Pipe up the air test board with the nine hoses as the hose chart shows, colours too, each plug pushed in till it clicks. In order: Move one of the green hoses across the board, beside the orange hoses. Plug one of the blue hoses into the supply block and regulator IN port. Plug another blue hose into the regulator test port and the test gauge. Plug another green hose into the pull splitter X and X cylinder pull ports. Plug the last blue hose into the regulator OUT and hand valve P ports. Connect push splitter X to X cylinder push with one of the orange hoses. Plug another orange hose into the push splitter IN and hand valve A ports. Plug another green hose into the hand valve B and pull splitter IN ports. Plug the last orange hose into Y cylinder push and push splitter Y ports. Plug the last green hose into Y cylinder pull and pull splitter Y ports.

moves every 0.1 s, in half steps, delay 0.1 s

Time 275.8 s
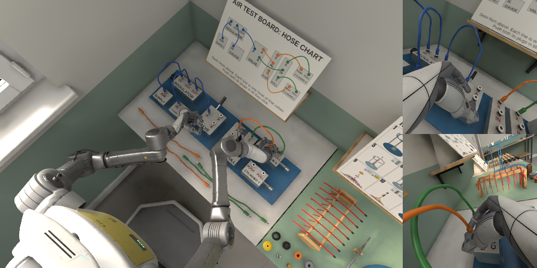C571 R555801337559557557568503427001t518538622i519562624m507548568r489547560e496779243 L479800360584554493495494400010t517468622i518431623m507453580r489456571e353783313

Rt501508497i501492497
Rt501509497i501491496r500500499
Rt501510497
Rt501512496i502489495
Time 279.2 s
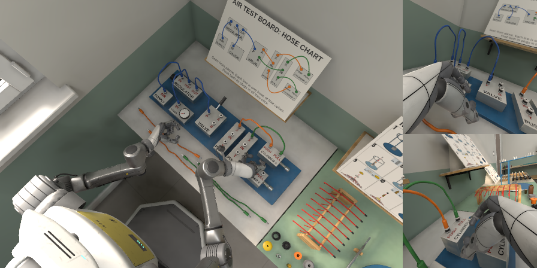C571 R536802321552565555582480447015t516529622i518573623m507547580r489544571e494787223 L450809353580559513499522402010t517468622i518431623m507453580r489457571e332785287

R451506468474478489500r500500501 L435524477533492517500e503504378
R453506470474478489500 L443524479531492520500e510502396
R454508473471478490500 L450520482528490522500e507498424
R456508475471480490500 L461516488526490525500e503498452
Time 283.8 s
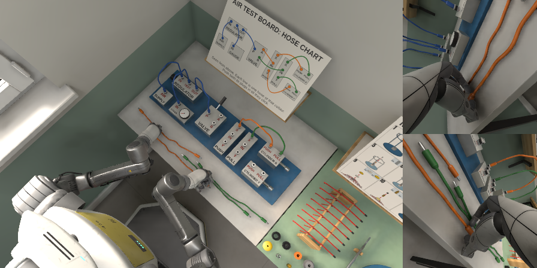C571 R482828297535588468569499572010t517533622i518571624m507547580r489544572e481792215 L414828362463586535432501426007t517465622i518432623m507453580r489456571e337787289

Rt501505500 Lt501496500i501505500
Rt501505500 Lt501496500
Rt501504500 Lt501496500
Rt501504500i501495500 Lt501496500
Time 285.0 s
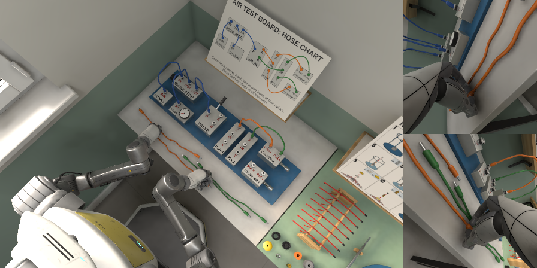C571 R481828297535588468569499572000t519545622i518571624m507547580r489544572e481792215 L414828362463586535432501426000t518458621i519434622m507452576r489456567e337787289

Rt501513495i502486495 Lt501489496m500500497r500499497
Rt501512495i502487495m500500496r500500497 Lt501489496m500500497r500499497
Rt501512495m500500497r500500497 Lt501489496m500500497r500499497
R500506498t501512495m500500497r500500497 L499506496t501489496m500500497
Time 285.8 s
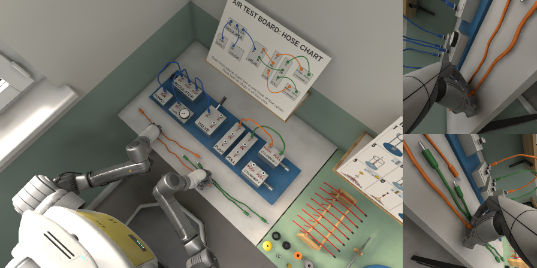C571 R482828297534588467569500572000t519546622i518569623m507547573r489544565e481792215 L414828361463586535432501426000t518458622i519435623m507452568r489455561e337787289

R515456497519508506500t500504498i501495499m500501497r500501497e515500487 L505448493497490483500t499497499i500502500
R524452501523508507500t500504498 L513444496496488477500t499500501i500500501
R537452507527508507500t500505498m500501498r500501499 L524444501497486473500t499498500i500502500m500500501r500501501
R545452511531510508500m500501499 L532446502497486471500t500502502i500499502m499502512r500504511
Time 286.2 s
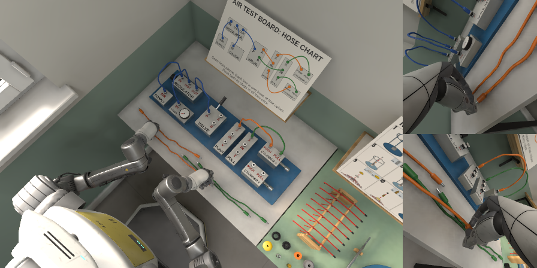C571 R484819298530593477572493569000t519545622i518569623m507548569r489545561e484792213 L415818361471591531437506422000t519454620i519439622m507451568r489453560e337787288

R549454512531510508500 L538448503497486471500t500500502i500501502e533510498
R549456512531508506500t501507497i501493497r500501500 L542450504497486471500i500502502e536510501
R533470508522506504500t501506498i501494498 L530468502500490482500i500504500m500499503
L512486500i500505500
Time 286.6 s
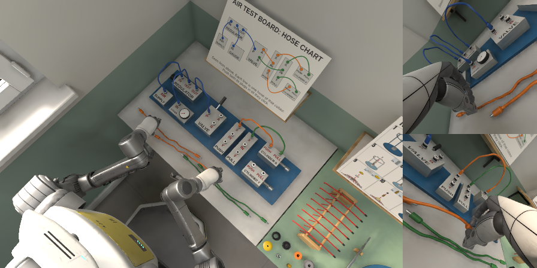C571 R493810301523597496577484561000t519545622i518569623m507548568r489546560e489791208 L424808361488596526448517416000t519455623i519440624m507454579r489457571e343789287

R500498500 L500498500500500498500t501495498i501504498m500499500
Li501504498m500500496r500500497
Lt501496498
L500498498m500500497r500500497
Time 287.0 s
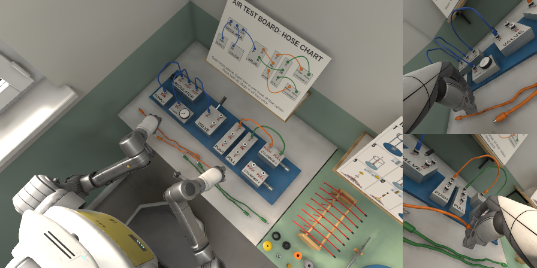C571 R495809302522597500578482560000t519546622i518569623m507548568r489547560e490791207 L425806362491596526450518415000t519454622i520442624m507453579r489457570e345790286

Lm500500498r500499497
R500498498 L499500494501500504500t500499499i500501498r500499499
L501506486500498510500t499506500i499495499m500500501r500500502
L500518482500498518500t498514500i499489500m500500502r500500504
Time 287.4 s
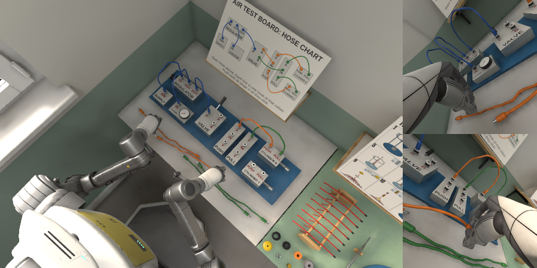C571 R495809302523597500578482560000t519546622i518569623m507548568r489547560e490791207 L425806361490596526450518415000t519454622i520442624m507453575r489456567e345790286

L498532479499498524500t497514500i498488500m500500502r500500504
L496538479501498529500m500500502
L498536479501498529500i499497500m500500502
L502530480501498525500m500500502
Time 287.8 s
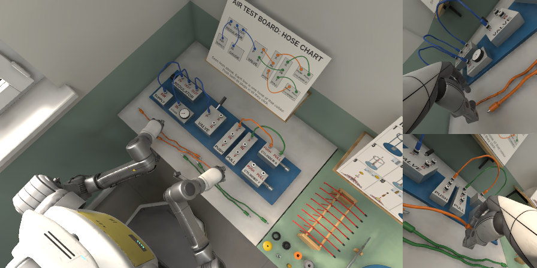C571 R495808302523597500578482560000t519546622i518569623m507548568r489547560e490791207 L424812358475593526449510415011t517468622i518429623m507453577r489456571e349791286

L503526482500496522500m500500502
L503528486499498518500
L502532492499498514500
L501526496
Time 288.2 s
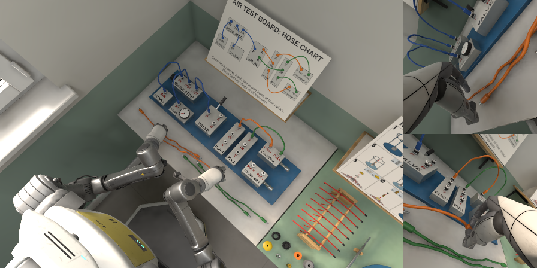C571 R495808302523597500578482560000t519546622i518569623m507548568r489547560e490791207 L424817355461588526450503414012t516469622i518428623m507453580r489456571e354792286

hold
hold
L500498498500500500500
hold
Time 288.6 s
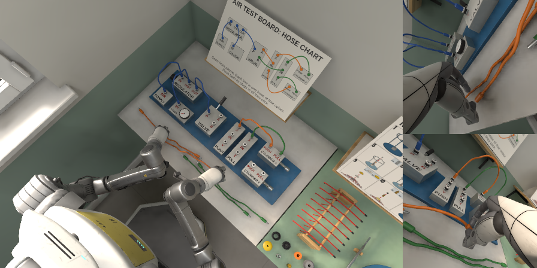C571 R495808302523597500578482560000t519546622i518569623m507548568r489547560e490791207 L424822354457587525450500413013t516469622i518428623m507453580r489456571e355792286

L500506498500502500500
L499516496
L499524496500504500500e489498504
L499526496500504500500
L498522498500504500500
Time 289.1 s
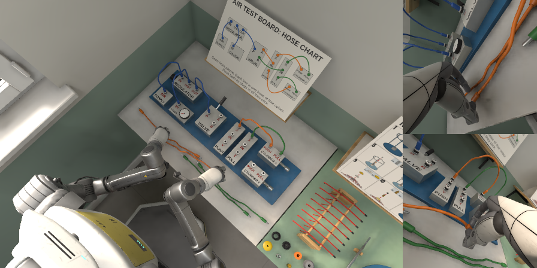C571 R495809302523597500578482560000t519546622i518569623m507548568r489547560e490791207 L424825354457587526449500414013t516469622i518428623m507453580r489456571e353792285

L500516498
L500510498
hold
hold
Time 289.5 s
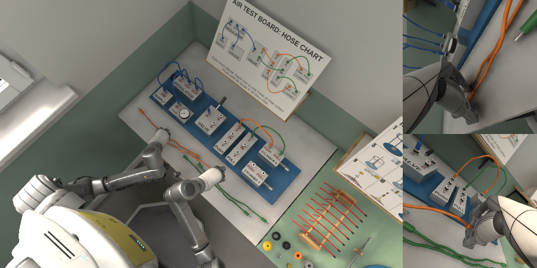C571 R495808302523597500578482560000t519546622i518569623m507548568r489547560e490791207 L424828354457586527447500415012t516469622i518429623m507453580r489456571e352792286

hold
Lt500497500i500503501
L500506498t501495500i501504501
hold
L499508496t501495500i501505500
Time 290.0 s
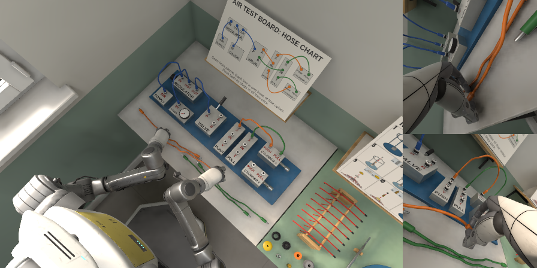C571 R495809302523597500578482560000t519546622i518569623m507548568r489547560e490791207 L424828354458587527447501415009t517467622i518430623m507453580r489456571e352792286

Lt501496500
Lt501496500
Lt501496500i501505500
Lt501496500
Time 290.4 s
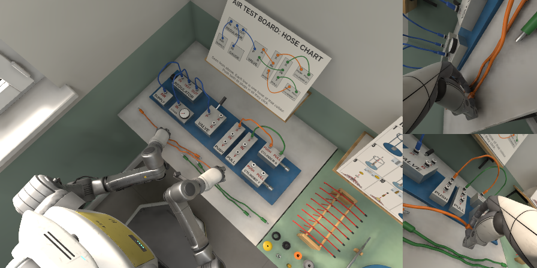C571 R495809302523597500578482560000t519546622i518569623m507548568r489547560e490791208 L424828354458587527447501415004t518462622i518431624m507453580r489456571e352792286

Lt501496500
Lt501496500i501505500
Lt500499500
Lt500498500i501503499
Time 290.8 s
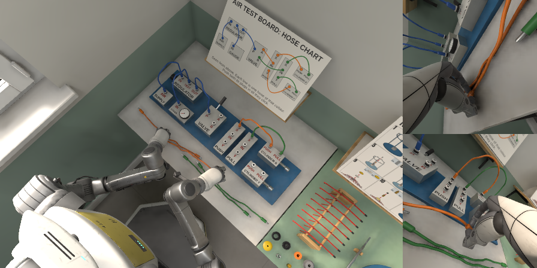C571 R495809302523597500578482560000t519546622i518569623m507548568r489547560e490791207 L424828354458587527447501415000t518458622i518431624m507453580r489456571e352792286

Lt501493497i502509496m500500498r500500498
Lt501488495i502514494m500500496r500500497
Lt501487495i502515494r500500497
Lt501487495m500500497r500500497
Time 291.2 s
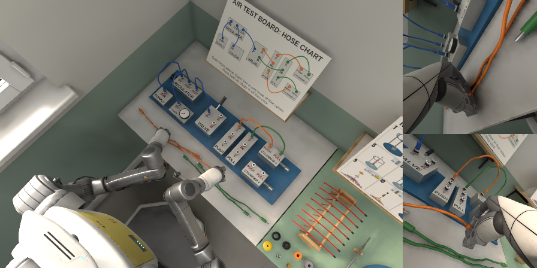C571 R495809302523597500578482560000t519546622i518569623m507548568r489547560e490791207 L424828354458587527447501415000t519457621i518433623m507453578r489456570e352792286

Lt501487495i502513495m500500497r500500497
L499506496t501487495m500500497r500500497
L499498496t501487495m500500497r500500497
L498488498t501487495m500500497r500499497
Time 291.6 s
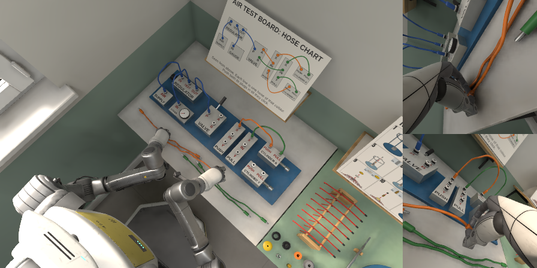C571 R495809302523597500578482560000t519546622i518569623m507548568r489547560e490791207 L424828354458587527447501415000t519456622i518433623m507453574r489456566e352792286

R500500498504502501500 L496470501499496494500t501487495m500500497r500499497
R503500496507502503500 L497454506500494488500t501491496i502509496m500500497r500499497
R506502499513504505500 L502444511500490482500t501494497i501505498m500499497r500499498
R511500506517506505500 L507442518501488476500t501494497
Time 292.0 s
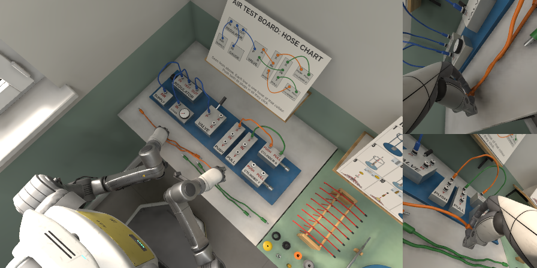C571 R495809302522598501579482559000t519546622i518569623m507548568r489547560e489791206 L424825354460588525449501414000t518457622i518434623m507453570r489455562e352792285

R514500513522506504500 L512444523501488472500t501494498m500499499r500499499e509500506
R515500519523506507500 L514448523504488470500i501506498e511500508
R514500521525506507500i501493497 L518452524504488470500e515502505
R516498523527506507500t502505498i501494497 L521456527502488470500e520502502
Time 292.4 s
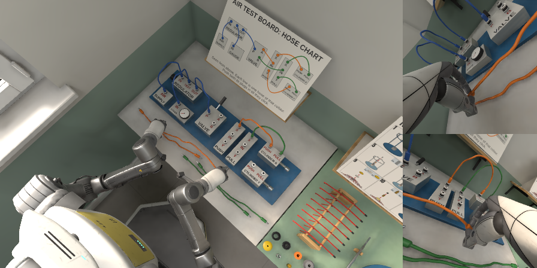C571 R498809305518597515582477552000t519546622i518569623m507548568r489547560e489791203 L427812359476594523458511410000t518457622i519433623m507452568r489454560e354792286

R517496526527506507500i501493497 L525458527502488470500e524502503
R517496530527508509500t502507497i501492497 L528462526502488468500e524502501
R516498532529508510500t502508497i501491497 L528468526502488468500e522504502
R516500534529508510500t502507497i501492497 L530474526502488468500e513500515
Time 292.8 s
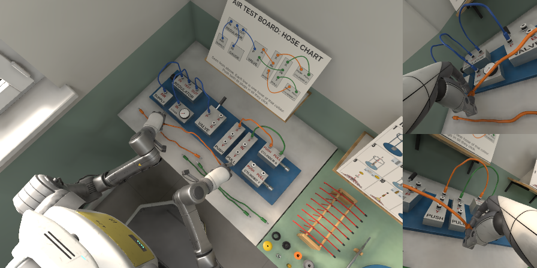C571 R501809312513594531586473544000t519545622i518569623m507548568r489547560e489791202 L433804365496597523470520407000t518457623i519433623m507452568r489454560e359793286

R515500536528510512500t502508497i501491497 L533480527502488470500e507496526
R517498540530510512500t502510496i502490496 L537484530500488469500e512496523
R516500544530510512500t502511495i502489495 L541490528498490469500t501492497i501508497e514496521
R516500544528512514500t502513494i502488494e508498520 L544494525496490469500t501491496i501509496e512496523
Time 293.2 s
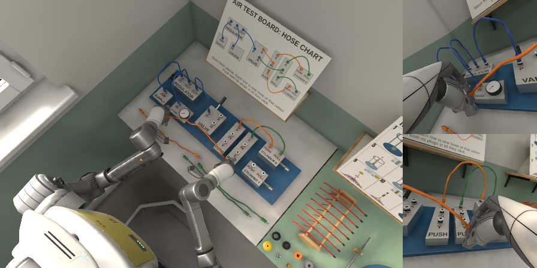C571 R505808321508587549591473532000t519545622i518569623m507548568r489547560e488792203 L440800371515596523483526405000t518457623i519433623m507452568r489454560e361792290

R514500543528512514500e519494526 L544498523496490469500t501489495i502510495e519498518
R516500546528512514500e515494529 L547500521494490470500t501488495i502512495e521498516
R516498546528514516500t502511495i502489495e510494533 L551500518493490472500t501487494i502513495e522496521
R514494545528516516500t502510496i502490496e515492538 L552502514491490472500t501487494e527496518
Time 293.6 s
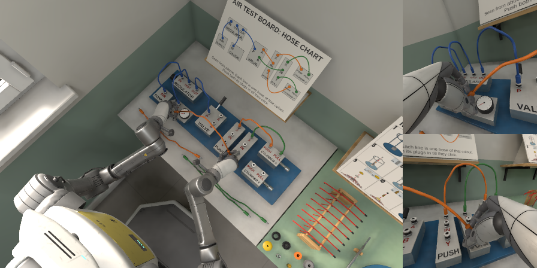C571 R508809331505576564595477519000t519546622i518568623m507548568r489547560e490791208 L451799376534592521496524403000t518457622i519434623m507452568r489454560e365792294

R514494545526516515500t502508497i501492497e521490541 L553500510489490473500t501486494e526496523
R514492545524516515500t502507497i501493497e518488544 L556496507487488473500t501486494e530494524
R514490543524518515500t502505498i501495498e501490545 L557492501487488475500t501486494e528490532
R512488541524518515500t502505498e485494546 L558490495484488477500t501486494e526488536
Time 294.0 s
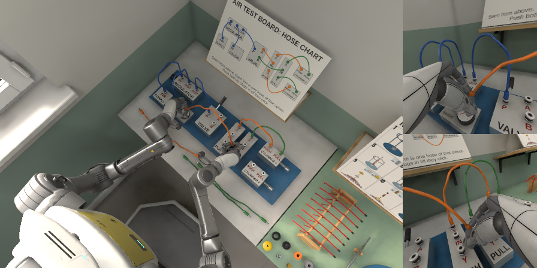C571 R511807342506564577599486505000t519545622i518568623m507548568r489547560e493789216 L463799379550585518507516402000t518457623i518434623m507452568r489454560e371791298

R509488538522518514500t502505498e475496544 L555488490484488479500t501486494e526488536
R506490534518518514500t502505498e476496542 L549488487484488479500t501486494e527490528
R503492527516516511500 L542490484485490483500t501486494e520492522
R498498522515514509500 L535494478487492485500t501486494e515492519
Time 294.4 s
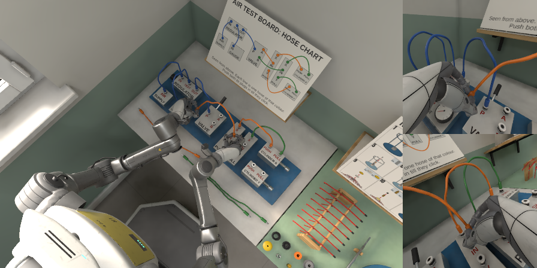C571 R513805350510552585599497490000t519545622i518569623m507548568r489547560e489788224 L475797378561578513518503402000t518457623i518434623m507452568r489454560e376789304

R491508513511512506500 L523498476492494488500t501489495i502511495e506496509
R486512508509508504500 L513504474494494491500t501490496i502509496e500500500
R487508502506504503500 L505504483t501494497i501505498
Lt501494497
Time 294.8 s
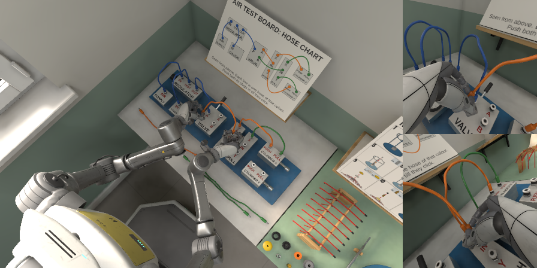C571 R512806354515545588598503482000t519545622i518569623m507548568r489547560e485788229 L481797373568573511523494403000t518457623i518434623m507452568r489454560e377788306

R500500498 Lt501494497
Lt501494498
hold
hold
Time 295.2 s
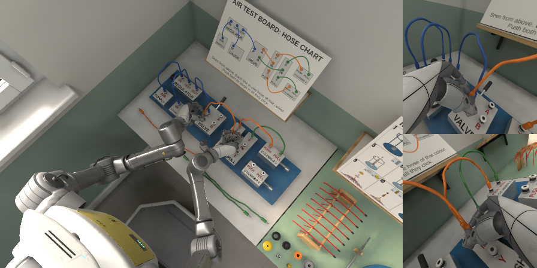C571 R512807354515545588598504481000t519545622i518569623m507548568r489547560e484788229 L481798372568573511523493403000t518457622i518434624m507452568r489454560e377788306

R500500498
R500504498500500502500
R500506498
R498508498
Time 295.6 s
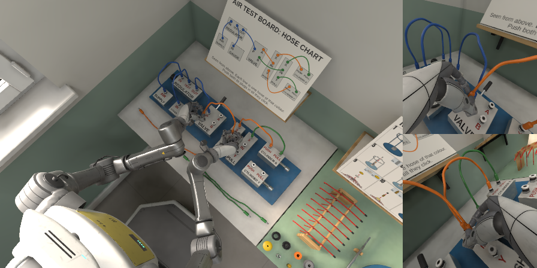C571 R512807354515545588598505481000t519545622i518569623m507548568r489547560e484788229 L481798372568573511523493403000t518457623i518434624m507452568r489454560e377788306

R498508498
R498508498
R500508498
R500508498
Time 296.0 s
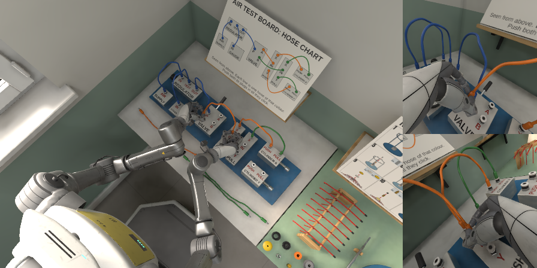C571 R512809354514545588598505481000t519545622i518569623m507548568r489547560e484788229 L481798372568573511523493403000t518457623i518434624m507452568r489454560e377788306

hold
Rt502506497i501493497
Rt502508497i501492497
Rt502509496i501491496
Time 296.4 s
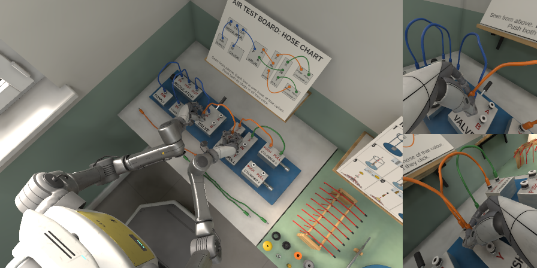C571 R512810354514545588598505482000t519545622i518569623m507548568r489547560e484788229 L481798372568573511523493403000t518457623i518434624m507452568r489454560e377788306

Rt502508497i501493497
Rt501502499i501497499
Rt500499500i500501500
hold
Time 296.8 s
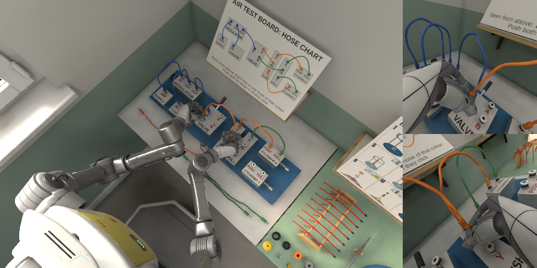C571 R512810354514545588598505482000t519545622i518569623m507548568r489547560e484788229 L481798372568573511523493403000t518457623i518434624m507452568r489454560e377788306

R500500498498500500500t500499500i500501500
R504494501493500503500t500499500i500501500
R507492503489500504500t500497500i500503500
R506492503491500502500
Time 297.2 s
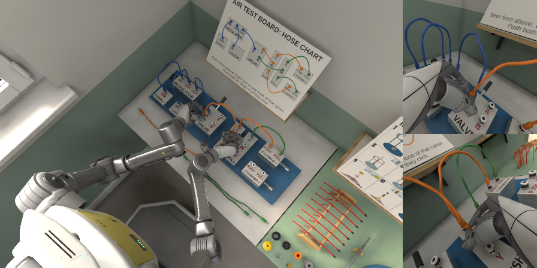C571 R512810354514547587598505481000t519544622i518570623m507548568r489547560e484788230 L481798372568573511523493403000t518457623i518434624m507452568r489454560e377788306

Ri500501500
Ri500499500
Rt500497500m500499504r500498503
Rt500501500i499500501m499499513r500496511
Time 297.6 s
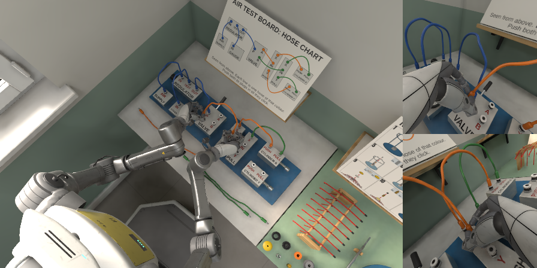C571 R513810355513551585598505481003t518541622i518572623m507548568r489547560e484787231 L481798372568573511523493403000t518457623i518434624m507452568r489454560e377788306

R498498498500498500500t501504500i500497501r500497510
Ri500496500m500500507
R500498498t501504500i501495500
Rt500499500i500499500
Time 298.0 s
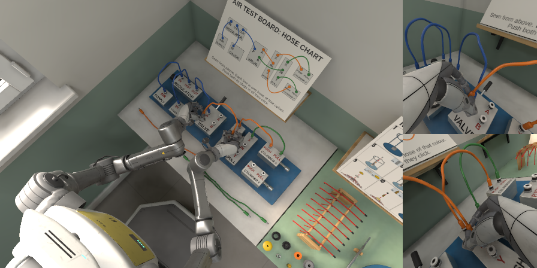C571 R513810355513551585598505482000t518543622i518570624m506547580r489543571e484787231 L481798372568573511523493403000t518457623i518434624m507452568r489454560e377788306

Rt501510496i502490496m500500499r500500499
R500500498t502520490i503480490m500500496r500500497
R500506498t503528485i505474485
R498516498t503527485m500500497r500500497
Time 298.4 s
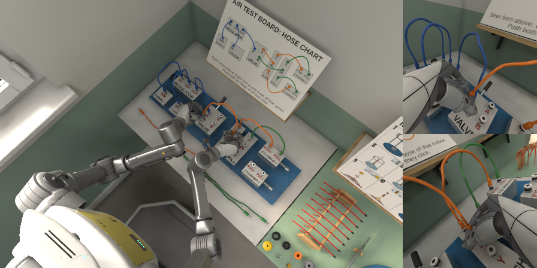C571 R513810355513551585598505482000t519544622i518568623m507547578r489543570e484787231 L481798372568573511523493403000t518457623i518434624m507452568r489454560e377788306

R500522498500502500500t503528484m500500497r500500497
R501522496t504528484m500500497r500500497
R503520496t503527485m500500497r500501497
R503518496t503527485m500500497r500501497
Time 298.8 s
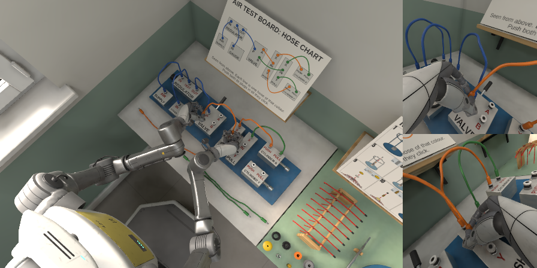C571 R512812355514550586598505481000t519544622i519567622m507547574r489543566e483787231 L481797372568573511523493403000t518457623i518434624m507452568r489454560e377788306

R503512496t503528485i504476487m500500497r500501497
Rt503528485m500500497r500501497
R503506496t504528485m500501497
R503502496t504528485r500501499
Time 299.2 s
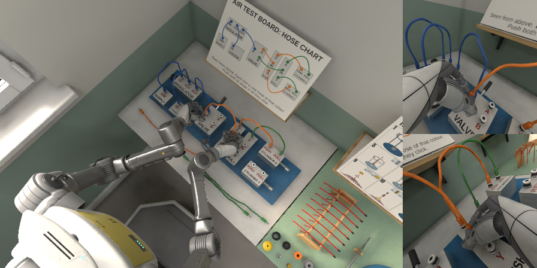C571 R512812355514550586598505481000t519544622i519567622m507547570r489545562e483787231 L481798372568573511523493403000t518457623i518434624m507452568r489454560e377788306

R503500496t504528485m500501499r500502499
Rt504528485
Rt504528484
Rt504528484
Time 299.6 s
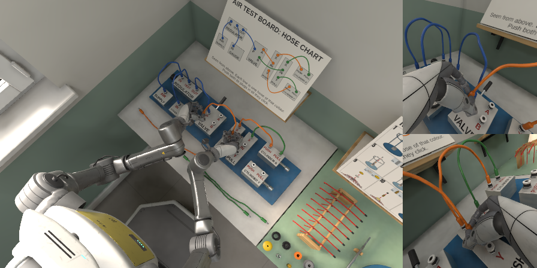C571 R512812355513551585598505481000t519544622i519567622m507548568r489547560e483788231 L481798372568573511523493403000t518457623i518434624m507452568r489454560e377788306

Rt503522489i503481491
Rt501508497i501493498
Rt500499500i499500500
Ri499501500
R502502498500498500500i499501500
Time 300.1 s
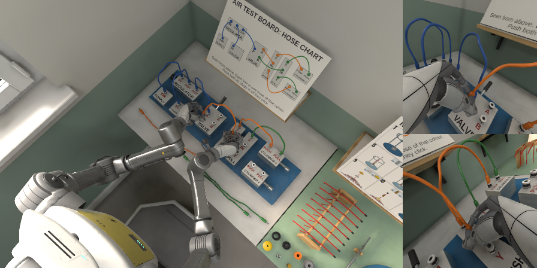C571 R512812355514551585598506481000t518543622i520567623m507548568r489547560e483788231 L481798372568573511523493403000t518457623i518434624m507452568r489454560e377788306

R502500498t500500499
R501498496500500500500t500498500i499503500
R498490479500500500500t499493500i499506500m500499504r500498503
R496480456500498500500t498489500m500499507r500499505e508510459
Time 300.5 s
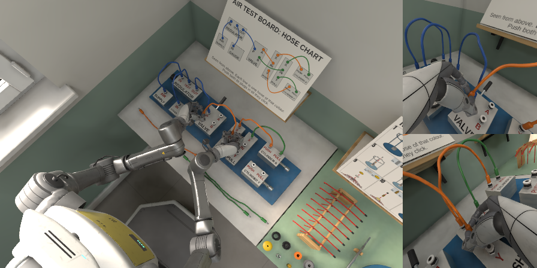C571 R513813355513551585598505482002t518541622i519569623m507548568r489547560e483788230 L481798372568573511523493403000t518457623i518434624m507452568r489454560e377788306

R497472434500492500500t499492500i499502500m500498508r500499506e517516432 L505498493502494498500e506500499
R502468419498486498500i499499500m500500507r500499506e525516415 L513498486505488495500e513500496
R508470408498480498500m500500505r500499505e536510397 L521498484505484493500e518500500
R513470403498474498500i500498501r500498504e553500386 L527500485506480491500e524496505
